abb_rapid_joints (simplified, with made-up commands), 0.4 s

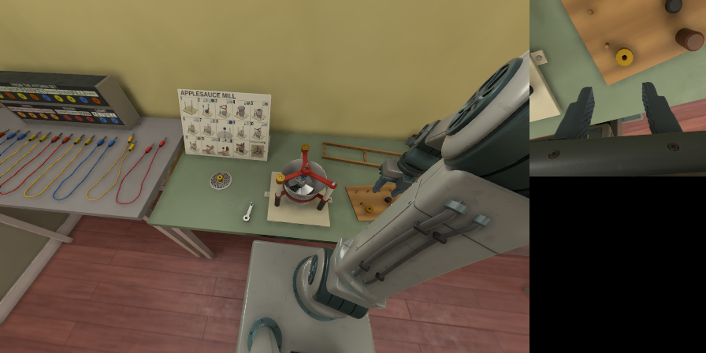R joints 13 3 -22 128 2 49 -27, 342 -199 153, 0 0 -100, -17 -98 0, 47. Torso joints 449. Base. Camera -4 158 651, 58 7 -81, 12 -99 0
MoveAbsJ [13.4,3.2,-22.4,128.1,1.5,49.3,-26.7], v10, fine, tool0;
g_MoveTo 47.5;
Set_torso [449.3];
Set_base [0.0,0.0,0.0];

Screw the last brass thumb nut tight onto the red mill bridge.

MoveAbsJ [17.4,14.7,-21.2,132.4,9.2,34.4,-38.5], v300, fine, tool0;
